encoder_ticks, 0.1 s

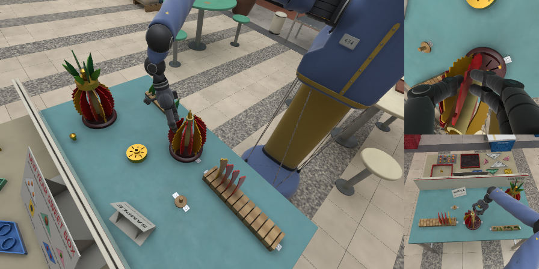R joints 104 55 -125 88 -53 29 -105, 803 -413 166, -1 41 -91, -62 -72 -31, 8, tips 0 -24 177, 15 6 175, -15 6 175. Torso joints 794. Base. Camera 1217 13 813, -55 -36 -76, -67 74 13
3229,2673,630,3054,1445,2373,859,8,0,-24,177,15,6,175,-15,6,175,794,0,0,2048

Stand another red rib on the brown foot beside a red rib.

3234,2673,631,3054,1440,2376,858,10,0,-24,177,15,14,177,-15,14,177,794,0,0,2048
